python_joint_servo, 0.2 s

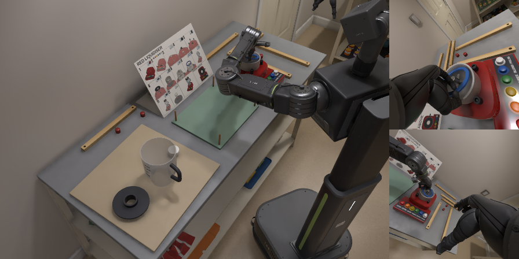R joints 145 52 -109 114 106 -72 42, 449 -155 1285, 0 0 -100, 94 35 0, 81, tips 13 -10 103, 18 88 105, 3 90 105, -11 90 102, -24 88 86. L joints 76 32 -74 88 63 -68 27, 606 89 1013, -7 4 -100, -89 46 8, 0, tips 15 -30 90, 16 -46 92, 5 -38 52, -9 -36 47, -18 -35 43. Torso joints 765. Base. Camera -588 881 2051, 62 -25 -74, -39 -92 -1
right.servo_j([2.536, 0.905, -1.907, 1.992, 1.853, -1.250, 0.727])
right.gripper.move(0.081)
right.move_thumb(0.013, -0.010, 0.103)
right.move_index(0.018, 0.088, 0.105)
right.move_middle(0.003, 0.090, 0.105)
right.move_ring(-0.011, 0.090, 0.102)
right.move_little(-0.024, 0.088, 0.086)
left.servo_j([1.326, 0.564, -1.294, 1.528, 1.104, -1.195, 0.475])
left.gripper.move(0.000)
left.move_thumb(0.015, -0.030, 0.090)
left.move_index(0.016, -0.046, 0.092)
left.move_middle(0.005, -0.038, 0.052)
left.move_ring(-0.009, -0.036, 0.047)
left.move_little(-0.018, -0.035, 0.043)
torso.move(0.765)
base.move(0.000, 0.000, 0.000)

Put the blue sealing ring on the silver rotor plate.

right.servo_j([2.536, 0.904, -1.907, 1.990, 1.854, -1.251, 0.726])
right.move_index(0.018, 0.089, 0.105)
left.servo_j([1.318, 0.567, -1.322, 1.520, 1.098, -1.161, 0.478])
left.move_thumb(0.016, -0.034, 0.088)
left.move_index(0.016, -0.041, 0.089)
left.move_ring(-0.009, -0.035, 0.047)
